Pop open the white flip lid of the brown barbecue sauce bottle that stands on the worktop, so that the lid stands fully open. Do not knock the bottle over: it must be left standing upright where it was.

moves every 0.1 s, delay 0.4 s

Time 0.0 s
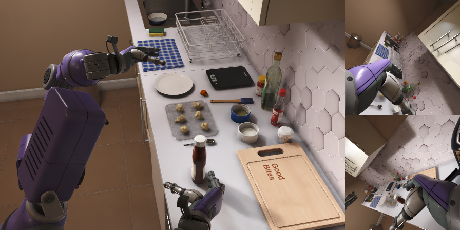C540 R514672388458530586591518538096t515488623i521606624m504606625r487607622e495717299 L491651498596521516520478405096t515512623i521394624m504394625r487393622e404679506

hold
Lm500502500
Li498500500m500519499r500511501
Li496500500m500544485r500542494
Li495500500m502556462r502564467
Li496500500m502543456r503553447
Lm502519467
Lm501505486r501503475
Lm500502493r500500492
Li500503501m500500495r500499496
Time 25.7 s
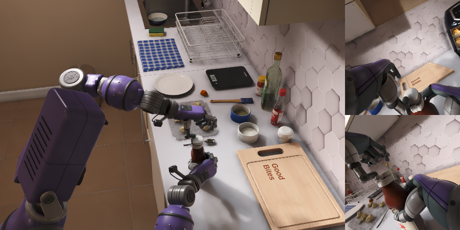C540 R528745475489542590595476522043t513513624i521571625m504570626r487565622e488752358 L530718479545589491411544490038t516491609i515420610m506456574r490460566e417686508

hold
hold
hold
Lt499504500
Lt498504500
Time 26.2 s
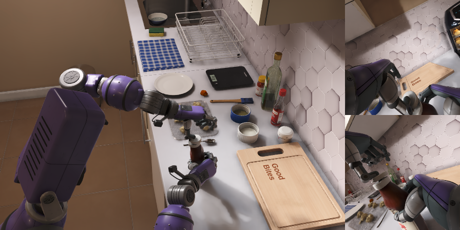C540 R527745476489542590594476523043t513512624i521570625m504570626r487565622e488752358 L530718479544589491411544490038t519492609i515420610m506456574r490460566e417685508

hold
hold
Lt497504500
hold
hold
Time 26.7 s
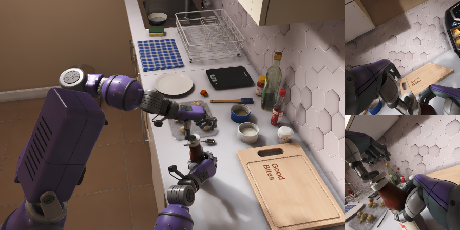C540 R527745476489542590594476523043t513512624i521570625m504569625r487565622e488752358 L530718479544589491411544489038t519491609i515420610m506456574r490460566e417685508

hold
hold
Lt497505500
hold
hold
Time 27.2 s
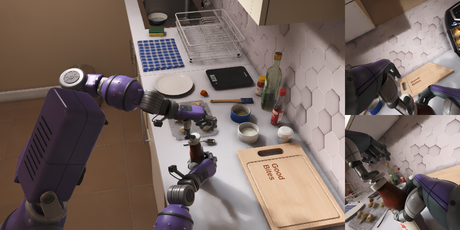C540 R527745476489542590594476522043t514512625i521570625m504570626r487565622e488752358 L530718479544589491411544489038t518491609i515420610m506456574r490460566e417685508

hold
hold
Lt499505500
hold
Lt500505500
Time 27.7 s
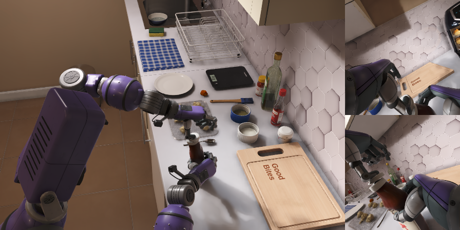C540 R527745476489542590594476522042t514512625i521570625m504570626r487565622e488752358 L530718479544589491411544489037t517491609i515420610m506456574r490460566e417685508

hold
hold
Lt500506500
hold
Lt501506500
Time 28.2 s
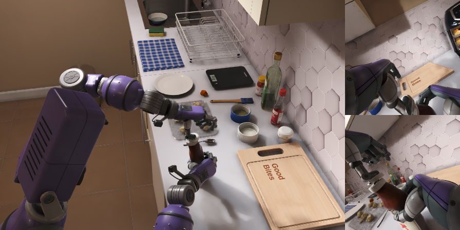C540 R527745476489542590594476523042t514512625i521569625m504570626r487565622e488752358 L530718479545589491411544489037t516490609i515420610m506456574r490460566e417685508

hold
hold
hold
hold
hold
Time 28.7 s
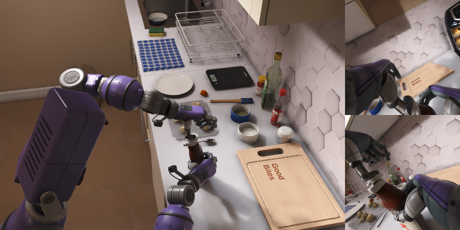C540 R527745476489542590594476523042t514512624i521569625m504570626r487565622e488752358 L530718479545589491411544489037t517490609i515420610m506456574r490460566e417685508

hold
hold
hold
Lt499506500
hold
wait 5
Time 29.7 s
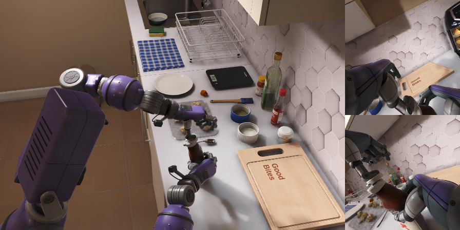C540 R527745476489542590594476523042t513512624i521569625m504570626r487565622e488752358 L530718479545589491411544489036t518490609i515420610m506456574r490460566e417685508

hold
hold
hold
hold
hold
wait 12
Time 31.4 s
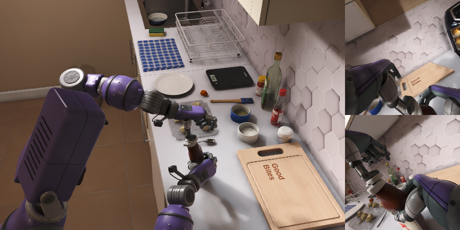C540 R527745476489542590594476523042t512512624i521569625m504570626r487565622e488752358 L530718479545589491411544489036t518490609i515420610m506456574r490460566e417685508

hold
hold
hold
hold
hold
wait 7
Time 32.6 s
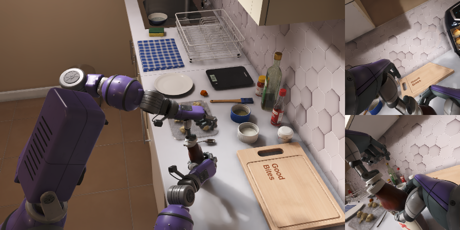C540 R527745476489543590594476523042t512512624i521569625m504570626r487565622e488752358 L530718479545589491411544489036t518489609i515420610m506456574r490460566e417685508

hold
hold
hold
Lt500508500
Lt498503500
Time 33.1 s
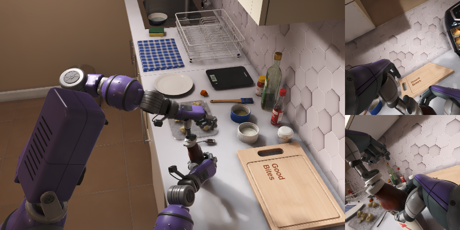C540 R527745476489543590594476523042t512512624i521569625m504570626r487565622e488752358 L530717479545589491411544489035t518489609i515420610m506456574r490460566e417685508

hold
Lt497502500
Lt497503500
hold
Lt497506500
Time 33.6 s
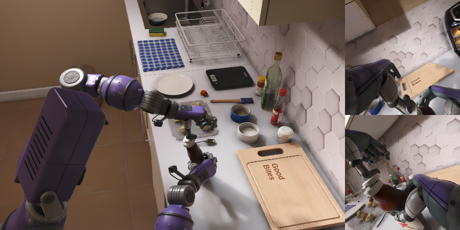C540 R527745476489543590594476523042t512512624i521569625m504569625r487565622e488752358 L530718479545589491411544489034t518488609i515420610m506456574r490460566e417685508

Lt497507501
Lt497508501
Lt498509501
Lt498509501
Lt499510501
Lt499510500
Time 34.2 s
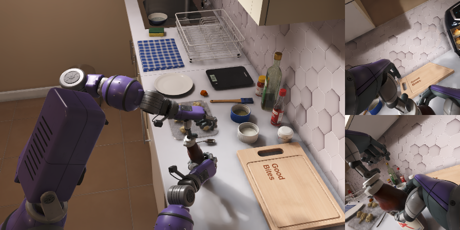C540 R527745476489543590594476523042t512512624i521569625m504569625r487565622e488752358 L530718479545589491411544489031t516484608i515420610m506456574r490460566e417686508

hold
Lt500509500
hold
Lt501509500
Lt502509500
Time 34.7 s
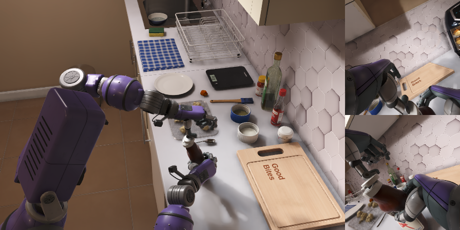C540 R527745476489543590594476523042t511512624i521569625m504569625r487565622e488752358 L530717479545589491411544489034t515487609i515420610m506456574r490460566e417685508

hold
Lt502507500
Lt501501500
Lt501500500
hold
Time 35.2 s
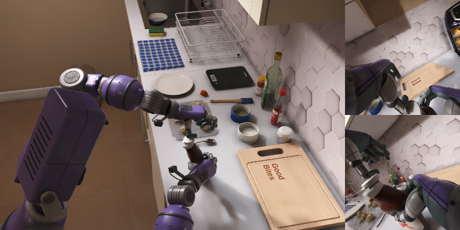C540 R527745476489543590594476523042t511512624i521569625m504569625r487565622e488752358 L531718479545589491411544490034t515487609i515420610m506456574r490460566e417685508

hold
Lt502504501
Lt502506501
hold
Lt501507502
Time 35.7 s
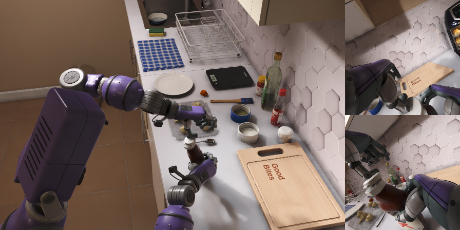C540 R527746476489543590594476523042t511512624i521569625m504569625r487565622e488752358 L530718479544589491411544490029t515483608i515420610m506456574r490460566e417686508

Lt501507502
Lt501507502
Lt501508502
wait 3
Lt500507502
hold
hold
Lt500507501
hold
Lt500507501
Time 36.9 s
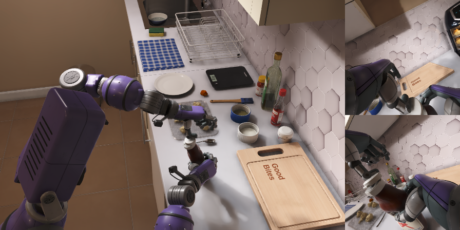C540 R527746476489543590594476523042t511512624i521569625m504569625r487565622e488752358 L530718479545589491411544490032t516486609i515420610m506456574r490460566e417686508

hold
hold
Lt500507501
Lt500508500
hold
Lt499509500
Lt500508500
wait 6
Lt501507500
hold
hold
Lt502507500
hold
hold
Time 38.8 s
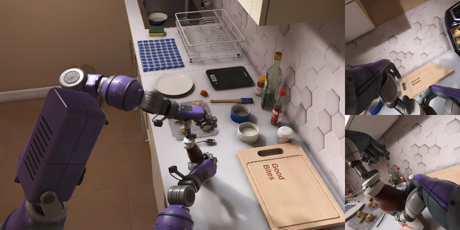C540 R527746476489543590594476523042t511512624i521569625m504569625r487565622e488752358 L530718479545589491411544489035t516489609i515420610m506456574r490460566e417685508

Lt501507500
hold
R502498500500501502500t504508500i500501500m500501500r500501500 L499501501
R502497500500502504500t504505500i500506500m500505500r500507500e502497500 L498494500
R501497500500503505500t504503500i500509500m500509500r500511500 L495489499t499507500
R501497499500503506500i500508500r500511499e504494500 L491487498t498502500
R500497499500503506500t505504500r500508499 L487489497t497494500
R501497500499503506500e505493501 L485493496t497491500
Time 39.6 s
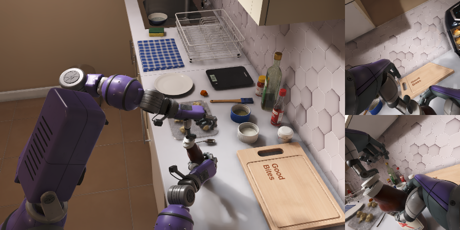C540 R528746476489543590595478522042t511512624i521569625m504570625r487566622e488752358 L530717479544589491411543489037t519491609i515420610m506456574r490460566e417685508

R500499501499502506500t505505500 L487498496
R501500500499502505500e504493500 L491500498
R500500500500502503500t503504500 L496501499
Rt502503500
R500500500 L500500500
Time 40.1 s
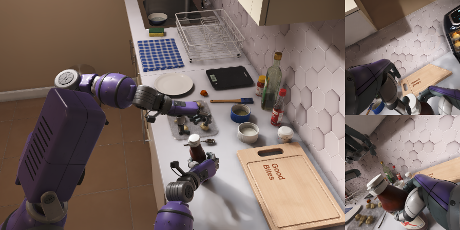C540 R528744476489542590598488517050t514514624i521578625m504578625r487579621e490750359 L524712477545589492411544489035t516489609i515420610m506456574r490460566e412687508

hold
Rt501501500
hold
Rt500499500
hold
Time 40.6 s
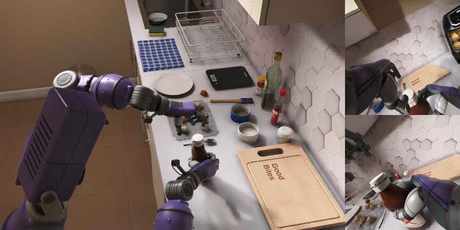C540 R528744476489542590599492515047t516517624i521578625m504579626r487579621e490749359 L522712477545589491411544489033t515486609i515420610m506456574r490460566e410689509

hold
Rt499499500
hold
Rm501499499
Rt499499500
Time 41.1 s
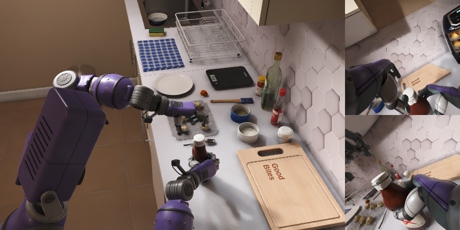C540 R528744476490542590599492515048t516516624i521578625m504579626r487579621e490749359 L522712477545589491411544489033t515486609i515420610m506456574r490460566e410689509

hold
Rm500498500
hold
hold
hold
hold
hold
hold
Rm499498500
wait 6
Rm501498499
hold
hold
Rm500498500
hold
hold
hold
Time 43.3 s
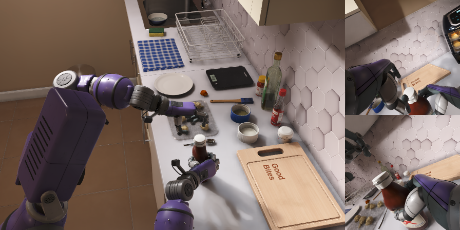C540 R528745476489542590599492515048t515515624i521578625m504579625r487579621e490749359 L523712477545589491411544489033t515486609i515420610m506456574r490460566e410689509

hold
Rm500498500
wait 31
Rm500498499
hold
hold
L503508502
Rm500498500 L507515503
L508518503
L506518501
L505517500
L505515500
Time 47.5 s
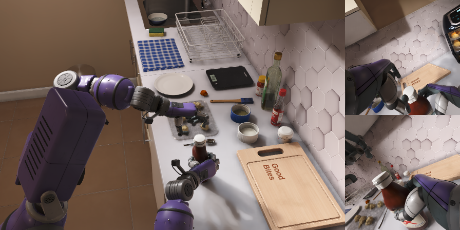C540 R528745476489542590599492515048t515515624i521578625m504578625r487579621e490749359 L524715478545589491411544489033t515486609i515420610m506456574r490460566e411689509

R500500500500499498500 L507510500e507502500
R500501500500498496500m500498500 L510506499
R500501500501497495500e498504499 L510501499
R499501500501497495500e495508500 L508499499
L506498500
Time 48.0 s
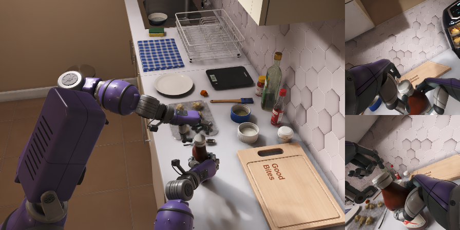C540 R528744476489542590598492515048t515515624i521578625m504578625r487579621e490749359 L527723478545589491411544489033t515486609i515420610m506456574r490460566e414689509

L504497501t501499499
L502495501
L502493500
Ri500498501 L502491499
Ri500497501 L502491499
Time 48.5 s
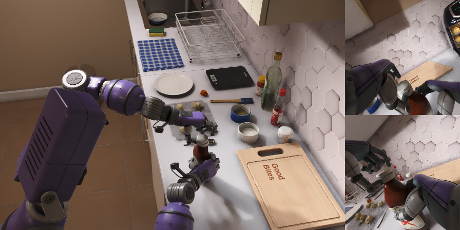C540 R528745475489542590597485519049t515515624i521580625m504579625r487579621e489751358 L531723478545589491411544489034t515487609i515420610m506456574r490460566e418687508

L500494500t500499500
Ri500497500
hold
Ri500497499m501498500
hold
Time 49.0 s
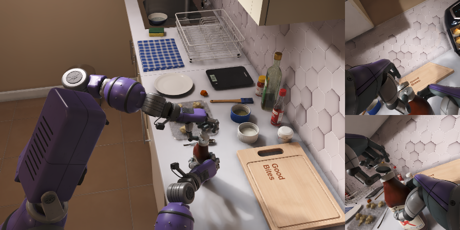C540 R528745476489542590597485519049t515515624i521579626m504579625r487579621e489751358 L532719478545589491411544489033t516486609i515420610m506456574r490460566e418685507

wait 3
Lt499500500
Rm499499499
Ri499498500
hold
R500500500
hold
hold
Ri501498500
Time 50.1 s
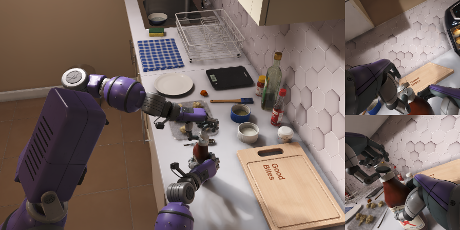C540 R528745476489542590597485519048t515515624i521578625m504578625r487579621e489751358 L532719478545589491411544489033t515486609i515420610m506456574r490460566e418685507

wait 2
Ri500498499
Lt501500501
hold
Ri500498500m501499500
hold
Lt500500499
hold
Rm500499501
Lt499499500
Lt499499500
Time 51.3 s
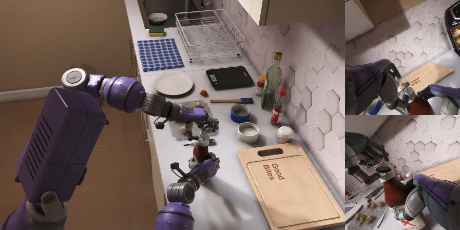C540 R528745476489542590597485519048t515515624i521578625m505579625r487579621e489750358 L532719478545589491411544489033t516487609i515420610m506456574r490460566e418685507

Rm499499500
hold
Ri500497500
Ri500497501m500499499
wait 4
Ri500498499
hold
Rm500500499
hold
hold
hold
Rm500499500
hold
Rm500499501
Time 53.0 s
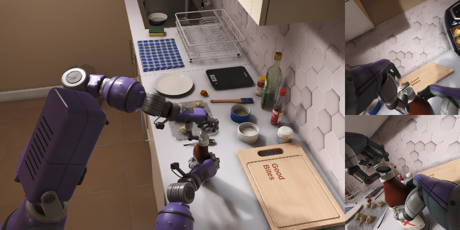C540 R528745476489542590597485519048t515515624i521578625m504579625r487579621e489750358 L532719478545589491411544489033t515486609i515420610m506456574r490460566e418685507

hold
Lt501500500
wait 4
L505497499t500500499
L509494498
L511492499
L510492501
Ri501498500 L510492501t500499500
L511492501t499500501
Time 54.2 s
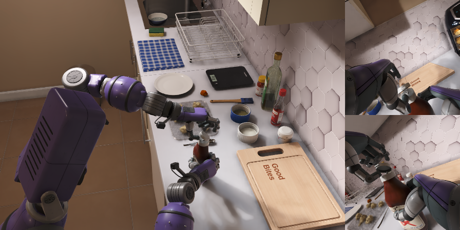C540 R528745476489542590597485519048t515515624i521578625m504578626r487579621e489750358 L533718478545589491411544489033t516486609i515420610m506456574r490460566e419685507

Rm500501500 L513493502
L514495503
Ri500499500 L515499504
L515502504
Ri499501500 L514504504
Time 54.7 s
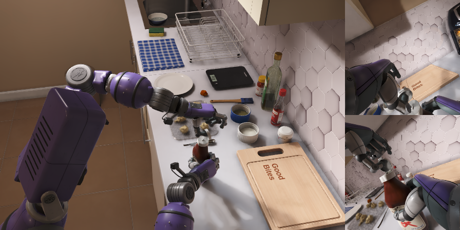C540 R528745476489542590597485519048t515515624i522578625m504578626r487579621e489750358 L539714478545589491411544489033t516486608i515420610m506456574r490460566e424680505

L513505503
Rt500501500 L509504502
Ri500501500 L505503501
L501498501
L496491500
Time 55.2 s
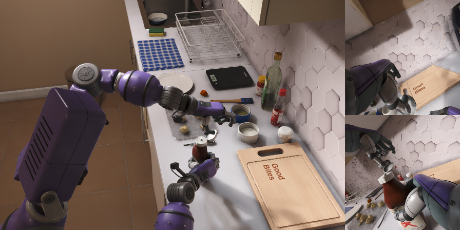C540 R528745476489542590597485519049t515515624i521577625m504579626r487579621e489750358 L547715480545589491411544489033t515486609i515420610m506456574r490460566e431677502

L490481498
L487476497
L491484498
L497494499
hold
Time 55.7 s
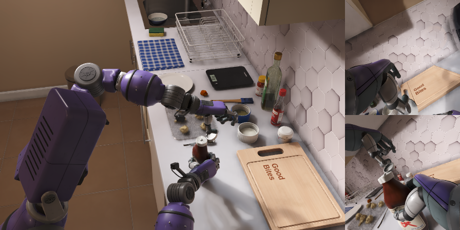C540 R528745476489542590597485519049t515515624i521578625m504579626r487579621e489750358 L547711480545589491411544489033t515486609i515420610m506456574r490460566e431675501

hold
Rt500497500i500503500m500502500r500502500 L499495500t500502504i500497504
Rt500490500i500508500m500508500r500508500 L499490500t500506510i500491512
R500499499t500486500i500513500m500513500r500513500 L498485500t500511514i500491514
R500499498t500483500i500517500m500517500r500517500 L495483501t500510511i500494510
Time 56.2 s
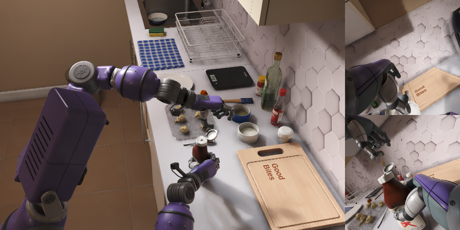C540 R528745476489542590597485519049t515515624i521578625m504579626r487579621e489750358 L544707479545589491411544489033t515486609i515420610m506456574r490460566e429674501

R501497493t500485500i500515500m500515500r500515500 L492481502t502507506i500495504
R501495488 L489482503
R502490479 L487483503
R503486471 L485485503t500501500
R505481464 L485487503t498501500
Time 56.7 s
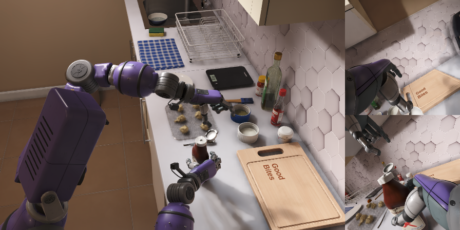C540 R528745475489542590597485519080t515499625i521595626m504594626r487595622e489750358 L543700480545589491411544489050t515498623i515410625m506456574r490460566e427672501

R505478462 L486490503
R504476464 L487492503
R503477468 L489494503
R502481477 L492496502
R502485484 L495498501
